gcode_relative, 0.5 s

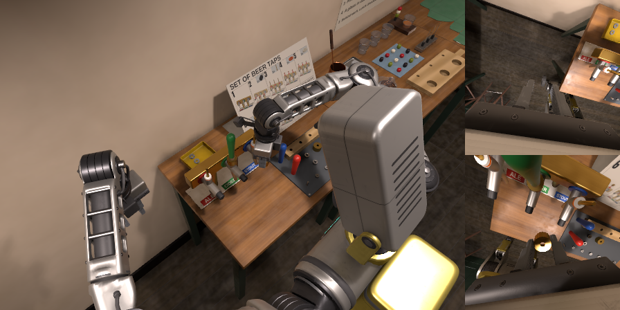R 400 -87 234, 0 0 -100, 52 -86 0, 32. L 460 315 353, 0 0 -100, 0 -100 0, 34. Base. Camera 60 348 1052, 42 -38 -82, -70 -72 -3

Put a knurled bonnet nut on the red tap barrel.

T1 G91 G1 X62.8 Y96.5 Z39.2 A0.2 B0.3 C11.3 S0.4
